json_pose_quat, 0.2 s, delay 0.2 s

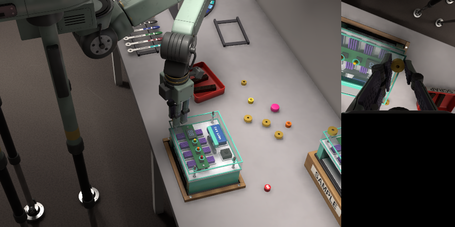R 392 -291 130, 0 0 -100, -34 94 0, 23. Base. Camera 110 -1181 1135, 20 66 -73, 96 -28 0
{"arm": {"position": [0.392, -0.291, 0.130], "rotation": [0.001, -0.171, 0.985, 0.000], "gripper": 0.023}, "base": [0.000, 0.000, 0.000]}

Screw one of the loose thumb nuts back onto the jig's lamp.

{"arm": {"position": [0.392, -0.291, 0.127], "rotation": [0.001, 0.024, 1.000, 0.000], "gripper": 0.014}}
